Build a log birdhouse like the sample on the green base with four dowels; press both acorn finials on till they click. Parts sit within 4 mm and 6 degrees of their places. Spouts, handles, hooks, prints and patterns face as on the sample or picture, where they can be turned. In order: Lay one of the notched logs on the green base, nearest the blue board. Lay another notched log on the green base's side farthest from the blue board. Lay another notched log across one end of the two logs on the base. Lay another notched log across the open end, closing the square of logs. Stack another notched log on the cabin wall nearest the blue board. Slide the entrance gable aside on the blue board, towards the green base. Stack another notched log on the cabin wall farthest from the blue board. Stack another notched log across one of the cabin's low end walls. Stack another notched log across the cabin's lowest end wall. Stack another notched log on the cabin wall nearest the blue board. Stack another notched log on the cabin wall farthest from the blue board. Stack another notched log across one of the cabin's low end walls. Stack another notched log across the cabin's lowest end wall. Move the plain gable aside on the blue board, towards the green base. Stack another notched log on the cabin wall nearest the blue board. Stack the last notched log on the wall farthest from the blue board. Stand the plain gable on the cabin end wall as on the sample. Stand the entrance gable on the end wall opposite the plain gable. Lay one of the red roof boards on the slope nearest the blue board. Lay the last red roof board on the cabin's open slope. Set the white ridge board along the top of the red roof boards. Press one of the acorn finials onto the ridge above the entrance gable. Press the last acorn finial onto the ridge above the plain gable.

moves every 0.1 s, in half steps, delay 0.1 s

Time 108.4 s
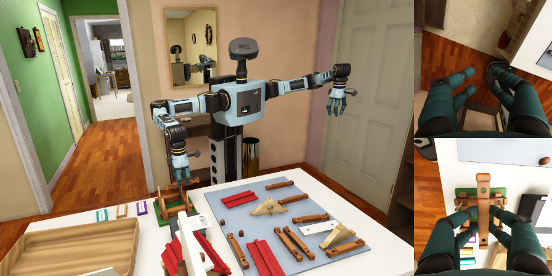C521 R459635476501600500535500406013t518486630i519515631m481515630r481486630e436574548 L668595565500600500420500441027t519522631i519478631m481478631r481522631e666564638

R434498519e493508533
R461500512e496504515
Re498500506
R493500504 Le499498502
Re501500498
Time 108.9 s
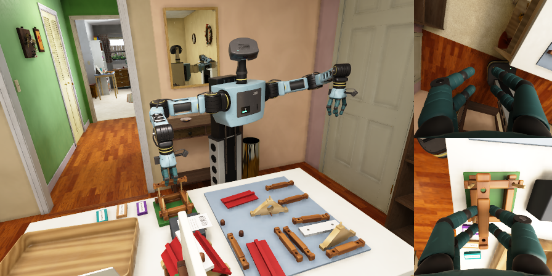C521 R452636478500600501535500406013t518486630i519515631m481515630r481486630e435574552 L668595565500600500420500441027t519522631i519478631m481478631r481522631e666564638

hold
R499498502
Rm500457466
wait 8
R501498504
hold
hold
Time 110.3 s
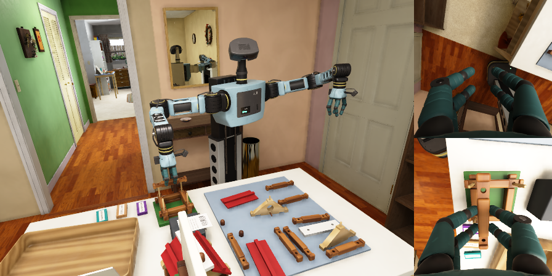C521 R452635478500600501535500406013t518486630i519515631m481515630r481486630e435575552 L668595565500600500420500441027t519522631i519478631m481478631r481522631e665563638

R501498502
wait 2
R498502514
R492504527
R490510537
R488512536
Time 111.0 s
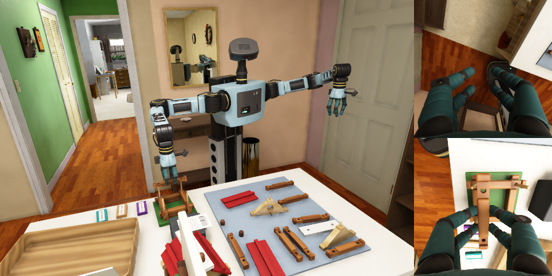C521 R451636481500600500535500406013t518486630i519515631m481515630r481486630e435574555 L668595565500600500420500441027t519522631i519478631m481478631r481522631e665563638

R492518527
R496522515
R498532508
R499542504
R499554502e502510494
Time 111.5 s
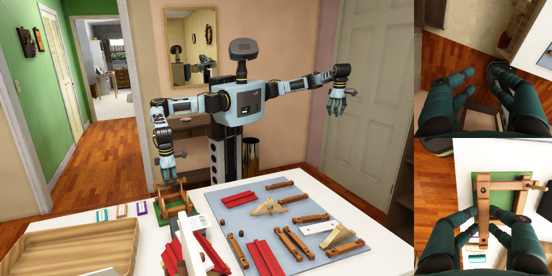C521 R451642484500600501535501406013t518486630i519515631m481515630r481486630e434574557 L668595565500600500420500441027t519522631i519478631m481478631r481522631e665563638

R499562502
R499558502
R501546502
R501526502t500527485i500456464r500542467
hold
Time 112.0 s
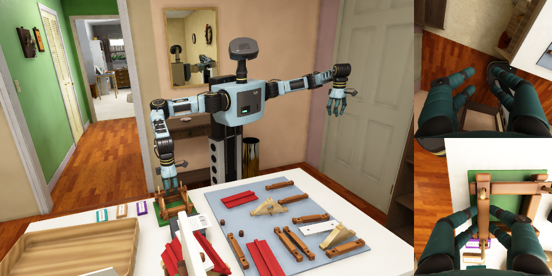C521 R451652484500600501535501406013t518486630i519515631m481515630r481486630e435576555 L668595565500600500420500441027t519522631i519478631m481478631r481522631e666563638

R499502504
hold
hold
R499500502
hold
hold
hold
R500500500
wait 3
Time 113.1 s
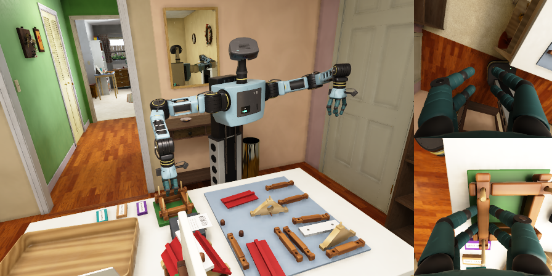C521 R451653484500600500535500406013t518486630i519515630m481515630r481486630e435576555 L668595565500600500420500441027t519522631i519478631m481478631r481522631e666563638

Rt500515494i500474486m500474487r500525487
Rt500501500i500501500m500501500r500501500
Rt500498500i500502500m500502500r500498500
R499502502t500497500i500504500m500504500r500497500
Ri500502500
hold
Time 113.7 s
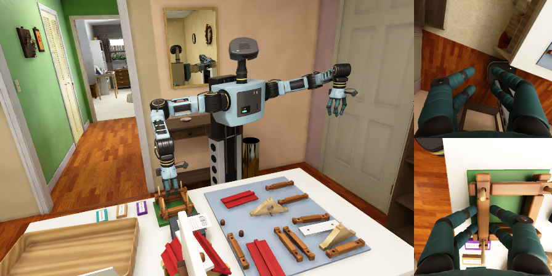C521 R451653484500600500535500406020t518483630i519519631m481519630r481483631e435576555 L668595565500600500420500441027t519522631i519478631m481478631r481522631e666563638

Rm500500499r500499500
Rt500498500i500501500m500501500r500497500
Rt500497500i500502500
Rt500497501m500502501
R499490502r500498500
R499476502
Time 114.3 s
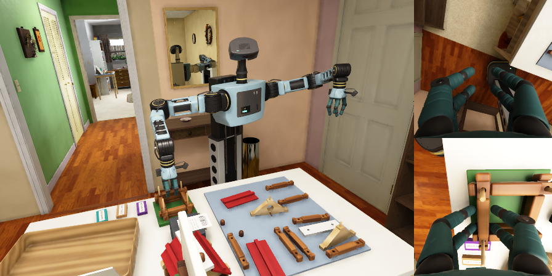C521 R451653484500600501535500406025t518479631i519521631m481521631r481480631e435576555 L668595565500600500420500441027t519522631i519478631m481478631r481522631e666563638

R501446502
R505410504e497496518
R533400509
R578418518
R622450526
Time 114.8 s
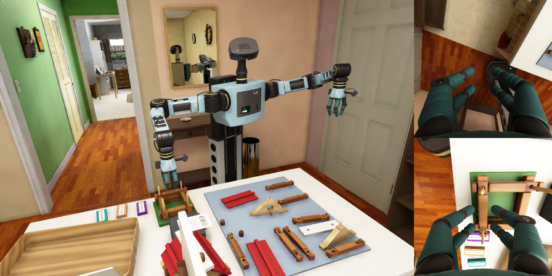C521 R453640484500600500535500406026t518479631i519521631m481521631r481478631e434575558 L668595565500600500420500441027t519522631i519478631m481478631r481522631e666563638

R650476529500502500500e505500468
R661496532e510504449
R665508534
R667518534501502498500
R667524534
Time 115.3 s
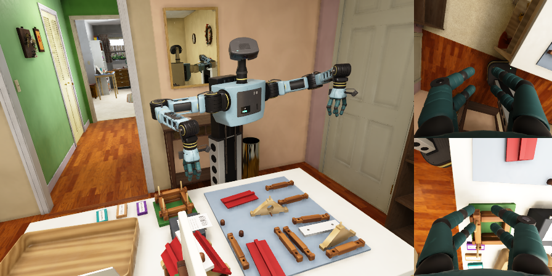C521 R482636489499600500534500406026t518479631i519521631m481521631r481478631e436574547 L668595565500600500420500441027t519522631i519478631m481478631r481522631e666563638

R667526534501504498500
R666528536
R666528536
R666530536501502496500
R666530536
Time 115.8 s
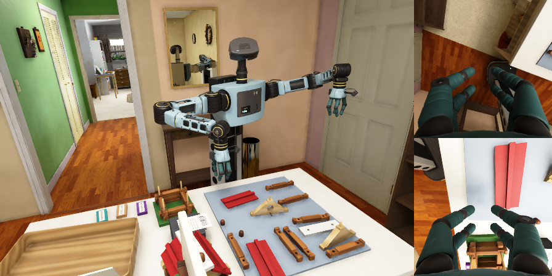C521 R515642495499600500532500405026t518479631i519521631m481521631r481478631e449574523 L668595565500600500420500441027t519522631i519478631m481478631r481522631e666563638

R666530536501502496500e632508383
R666528536499502498500e645506395
R667528534499504498500e656506410
R665528534e661510429
R663528535e662516448
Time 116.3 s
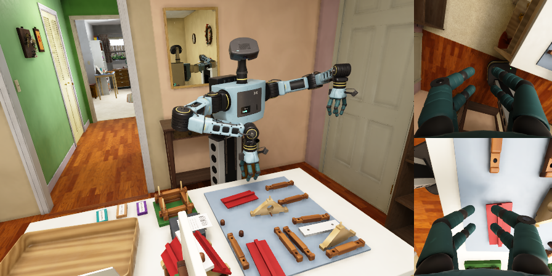C521 R548648500499600500530500405026t518479631i519521631m481521631r481478631e478576502 L668595565500600500420500441027t519522631i519478631m481478631r481522631e666563638

R649526533e655516466
R631522530499502498500
R601518524
R572512518
R545506510
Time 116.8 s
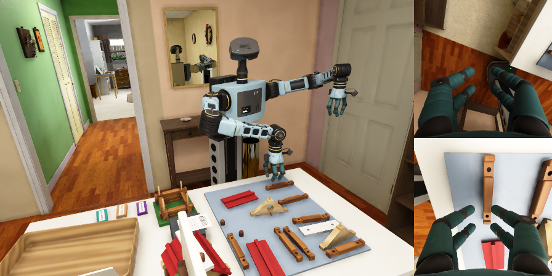C521 R575653506499600500529500404026t518479631i519521631m481521631r481478631e503579498 L668595565500600500420500441027t519522631i519478631m481478631r481522631e665563638

hold
hold
R501500502501500498500
hold
hold
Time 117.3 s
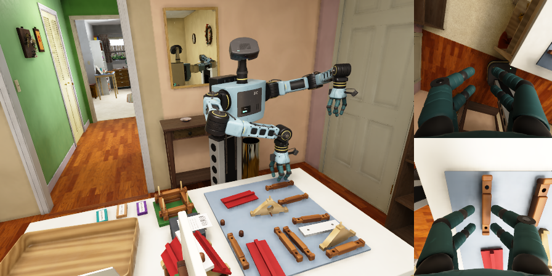C521 R579653506500600500529500404026t518479631i519521631m481521631r481478631e506579498 L668595565500600500420500441027t519522631i519478631m481478631r481522631e666563638

hold
hold
hold
R496498501
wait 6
R500512494
R501526488500502500500
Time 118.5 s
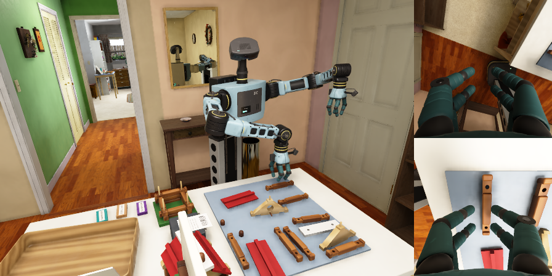C521 R579653506500600500529500404026t518479631i519521631m481521631r481478631e505579498 L668595565500600500420500441027t519522631i519478631m481478631r481522631e665563638

R502538486
R503544490
R499540496
R498534499
R498522499
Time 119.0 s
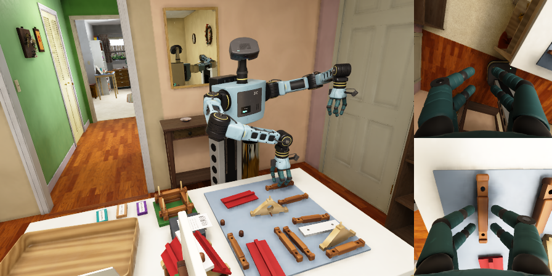C521 R580661504500600500528500404026t518479631i519521631m481521631r481478631e507583498 L668595565500600500420500441027t519522631i519478631m481478631r481522631e665563638

hold
hold
hold
hold
Rt500505500i500496500m500496500r500504500
hold
